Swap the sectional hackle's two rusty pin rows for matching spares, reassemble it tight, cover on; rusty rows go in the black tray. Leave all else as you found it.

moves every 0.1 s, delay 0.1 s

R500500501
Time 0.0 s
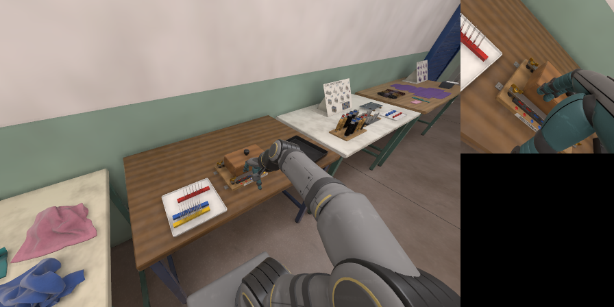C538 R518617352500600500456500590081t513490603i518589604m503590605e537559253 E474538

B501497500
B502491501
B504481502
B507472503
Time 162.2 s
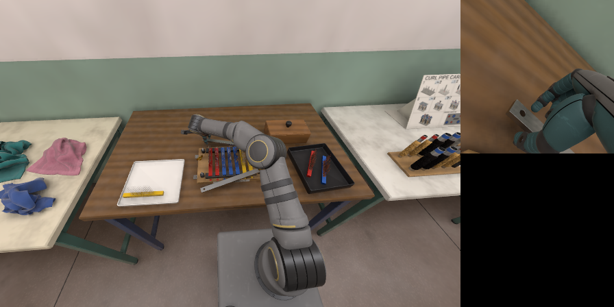C550 R469653395500600500522500598019t513517604i513561605m505537563e522587317 E496550

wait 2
Rt500504500i500496500
hold
Rt500504500i500496500
Rt500503500i500496500
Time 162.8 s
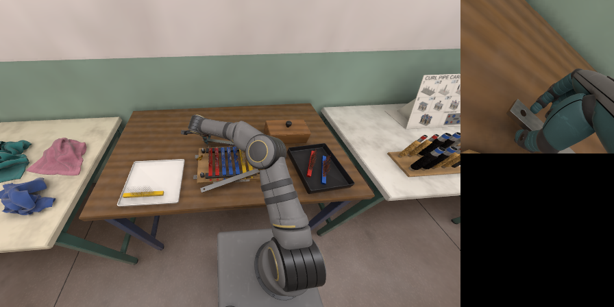C550 R469653395500600500522500598014t513521604i513557605m505537563e522587317 E496550

Rt500503500i500496500
Rt500503500i500496500
Rt500503500i500496500
Rt500503500i499500500
Rt500505499i501494498m500500499
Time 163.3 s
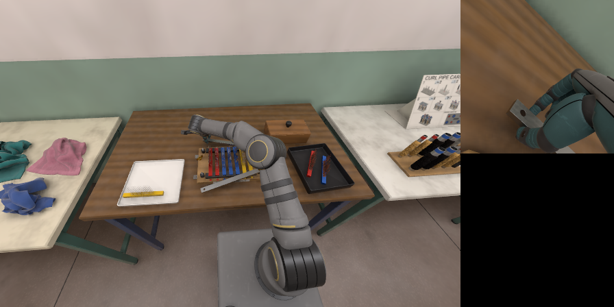C550 R469653395500600500522500598009t513524604i513554605m505537563e522587317 E496550

Rt501512497i502487496m500500497
Rt501517494i503481493
Ri503483493m500500497
R500495500t501518494i503482493m500500497
R501489500
R500482498500499500500m500500497
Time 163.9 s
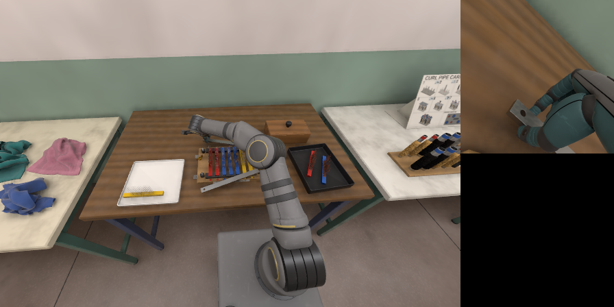C550 R469653395500600500522500598007t513525604i513552605m505537558e522586317 E496550

R500478495500498500500
R499481487500494500500
R497487477500489500500i503483494m500500498
R497494469500485500500e521476489
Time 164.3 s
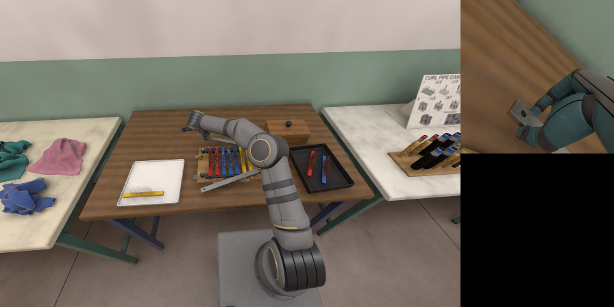C550 R468647393500600500518500598007t513524604i513551605m505537556e524581314 E496550

R498497465499483500500e523477488
R500499467499484500500m500500498
R501499471499486500500
R501499480500491500500
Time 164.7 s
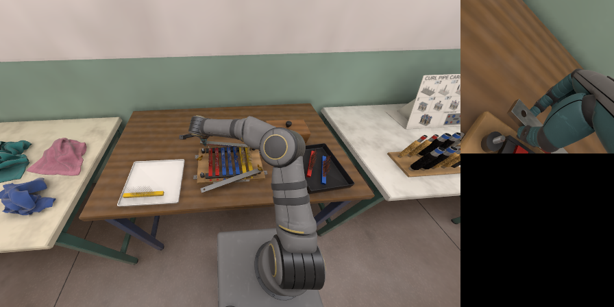C550 R467646381500600500499500600007t513524604i513551605m505537554e531574310 E496550

R501499489500495500500
hold
hold
hold
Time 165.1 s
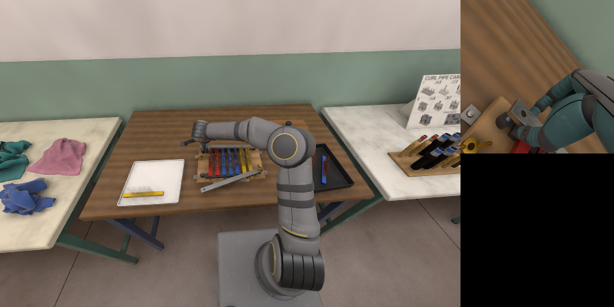C550 R468646377500600500492500600007t513524604i513551605m505537553e532572309 E496550

R500500500
R500502501
R501505501
R501506501
R501506500
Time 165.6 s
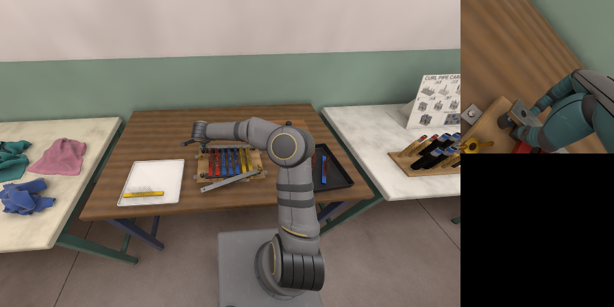C550 R467647378500600500492500600007t513524604i513551605m506537553e532573309 E496550

R501506500
R501506500
R501506500
R501506500
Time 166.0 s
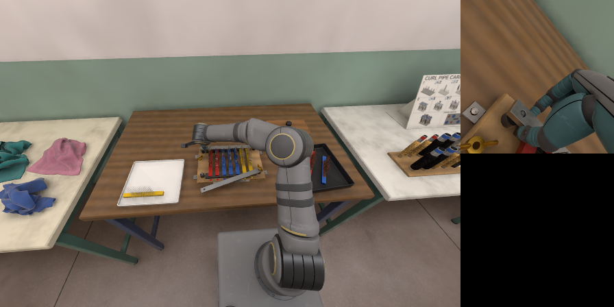C550 R467650378500600500492500600007t513524604i513551605m505537553e532573310 E496550

hold
hold
hold
hold
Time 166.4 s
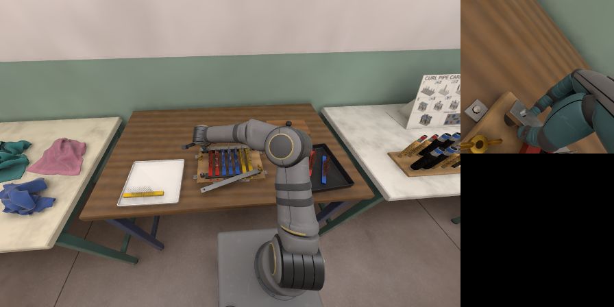C550 R467651378500600500492500600007t513524604i513551605m505537553e531574310 E496550

hold
hold
R501500500
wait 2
Rt502513496i502488496
Rt500504499i500496499
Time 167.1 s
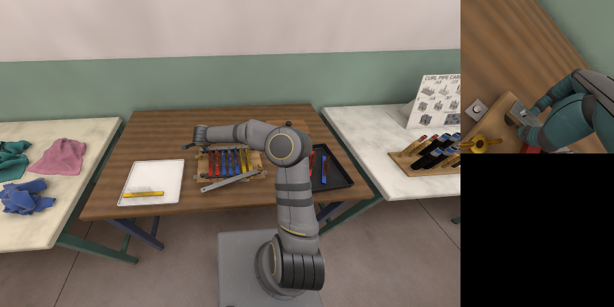C550 R467651378500600500492500600007t513524604i513551605m505537553e531574310 E496550

R500499500t500499500i500501500
R500496500t500499500i500501500
R500487499t500499500i500502500
R500478498500499501500t500498500i500502500
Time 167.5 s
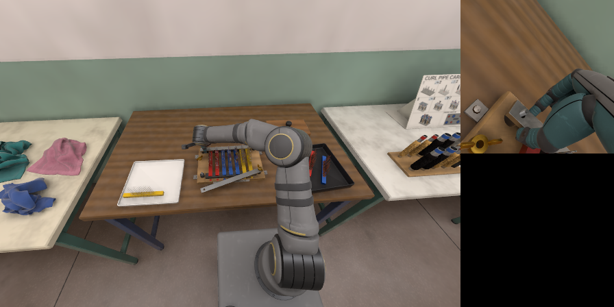C550 R467650378500600500492500600011t513522604i513553605m505537553e532573310 E496550

R499478495500495501500t500497500i500504500
R498484492500489500500t500498500i500504500m500499504
R496492488500484500500m500499506e514495496
R495495485500480500500i500502500m500499506
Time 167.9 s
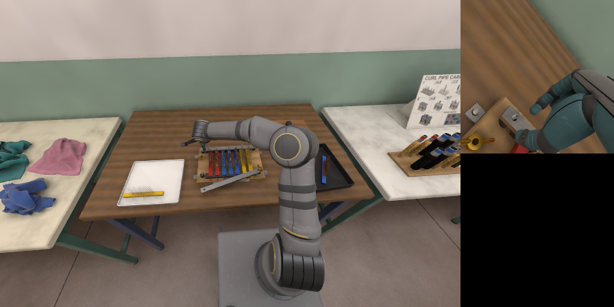C550 R466644375500600500482500598014t513520604i513557605m505536556e534570307 E496550

R494498482500479500500m500500505
R494499482500478500500m500501503
R494500483499479500500m500500502
R496502486499480500500m500501502
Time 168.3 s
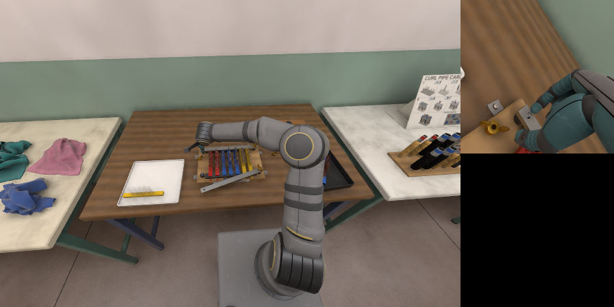C550 R464644369500600500458500591015t513520604i513559605m506536561e539569306 E496550

R497509490499486500500
R498516493
R499515496
hold
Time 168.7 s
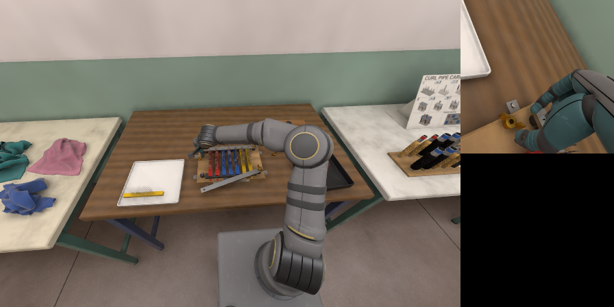C550 R463648366500600500447501585015t513520604i513559605m506537563e541571307 E496550

hold
hold
hold
R499502501500493500500
R498505501500487500500
